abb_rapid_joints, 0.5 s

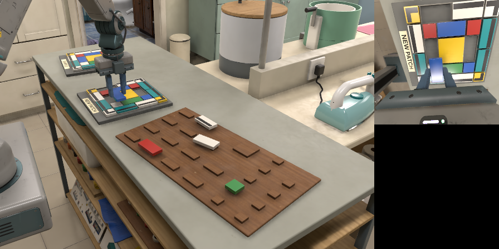R joints -30 37 10 103 -9 41 -48, 464 312 61, 0 0 -100, 100 5 0, 31. Torso joints 533. Base. Camera 158 -732 561, 41 76 -51, 88 -48 0
MoveAbsJ [-30.1,36.7,10.0,103.3,-9.1,40.9,-47.9], vmax, fine, tool0;
g_MoveTo 31.5;
Set_torso [532.8];
Set_base [0.0,0.0,0.0];

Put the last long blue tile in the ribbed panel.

MoveAbsJ [-34.7,40.2,9.8,99.7,-9.2,40.8,-42.8], vmax, fine, tool0;
g_MoveTo 21.5;
Set_base [-0.2,0.0,0.0];
